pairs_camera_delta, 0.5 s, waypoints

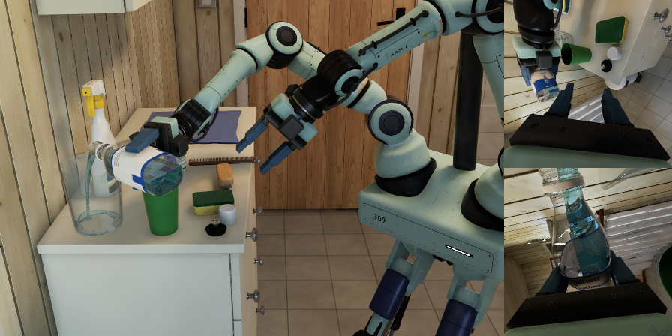R -207 -2 1001, -34 47 -81, 7 88 48, 67. L 4 -22 1050, -70 67 26, 72 65 26, 53. Camera 579, -3 -91 -41

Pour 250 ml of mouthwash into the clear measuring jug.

R: position x=+0 y=-3 z=-2 rotation rx=-0.5 ry=+0.3 rz=-0.8 grip=-5 | L: position x=+0 y=+0 z=+0
